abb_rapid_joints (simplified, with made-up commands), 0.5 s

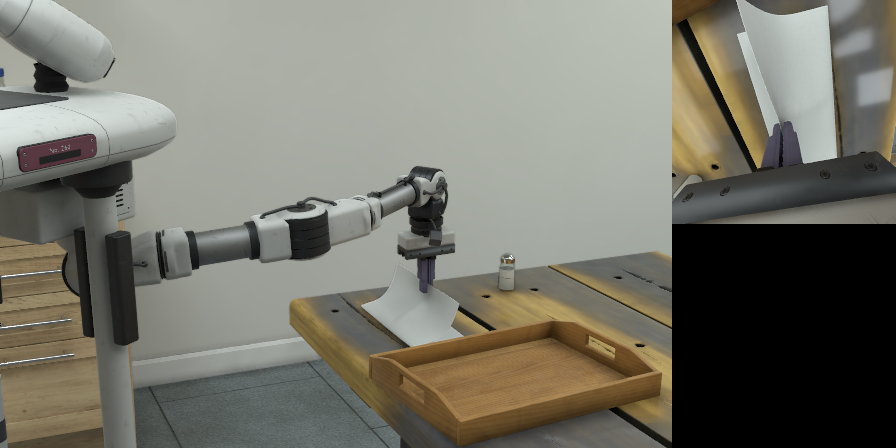R joints 48 95 -89 44 92 -92 -57, 870 -306 807, 4 0 -100, -80 60 -4, 2. Torso joints 492. Camera -890 -1197 1472, 82 52 -26, 54 -84 0
MoveAbsJ [48.5,94.6,-88.7,44.3,92.4,-91.7,-57.1], v10, fine, tool0;
g_MoveTo 1.8;
Set_torso [492.1];

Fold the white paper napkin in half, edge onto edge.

MoveAbsJ [44.8,92.8,-89.1,36.8,90.8,-90.1,-60.8], v60, fine, tool0;
g_MoveTo 0.0;
